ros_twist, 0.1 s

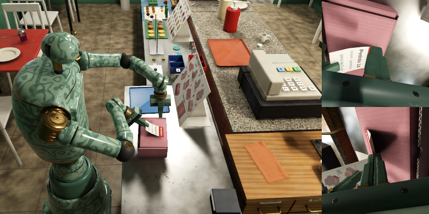R 446 20 947, 76 -4 -65, -65 3 -76, 0. L 529 78 962, 2 -13 -99, 100 -6 3, 0. Base. Camera 384 -1093 2045, 9 75 -66, 99 -10 3

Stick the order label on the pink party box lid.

right_twist: {linear: {x: -0.037, y: -0.001, z: -0.067}, angular: {x: 0.00, y: 0.00, z: 0.00}}
right_gripper: {position: 0.000}
left_twist: {linear: {x: 0.004, y: -0.160, z: -0.120}, angular: {x: -0.12, y: 0.08, z: 0.03}}
left_gripper: {position: 0.000}
cmd_vel: {linear: {x: 0.000, y: 0.000}, angular: {z: 0.00}}
